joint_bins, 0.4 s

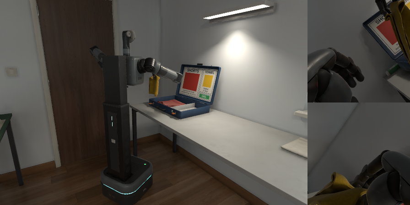R joints 50 45 -57 134 20 -90 73, 515 -14 314, 24 4 -97, 96 17 24, 8, tips 15 35 123, 25 60 125, 6 59 126, -13 54 121. L joints -29 123 -25 132 81 49 -1, 440 308 215, 51 -40 -76, -60 47 -65, 40, tips 16 -18 124, 26 -75 125, 6 -75 125, -15 -76 121. Torso joints 730. Base. Camera -1208 -1062 561, 82 51 -26, 53 -85 0

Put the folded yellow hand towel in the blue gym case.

128 128 128 128 128 128 128 0 128 128 128 128 128 128 128 127 128 128 128 128 128 128 128 128 128 128 128 108 128 128 128 128 128 128 128 128 128 128 128 128 128 137 127 84
